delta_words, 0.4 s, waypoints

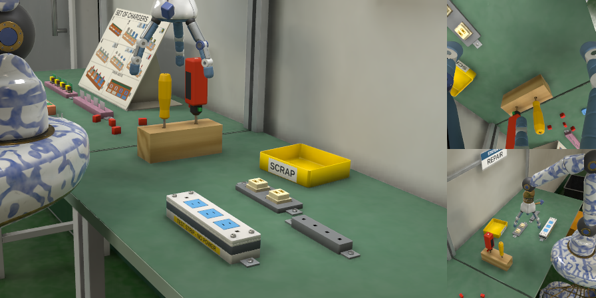R -91 220 1303, 0 100 0, -83 0 56, 142, tips 0 -82 147, 71 41 147, -71 41 147. Base. Camera 467, 1 28 96, 100 -3 0

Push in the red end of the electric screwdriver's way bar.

R near 1 tipaway 0 B529522500
